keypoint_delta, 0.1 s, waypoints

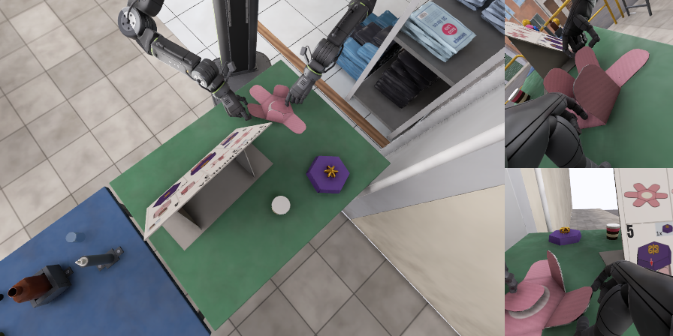R 7 812 469, 63 76 17, 26 0 -97, 24, tips 12 13 90, 13 64 91, 5 37 57, -9 34 50, -18 34 46. L 180 837 536, 2 100 2, 70 -3 72, 44, tips 13 0 101, 12 -77 102, 5 -36 62, -8 -34 56, -18 -33 50. Base. Camera 1652, 2 96 29, 100 -2 0

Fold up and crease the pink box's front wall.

R523484505500501495498501504t502503500i500497500m500499500r501500499l500500500 L500508499504499507499502500t500500500i501495501m500500500r500500500l500500500 B500500500
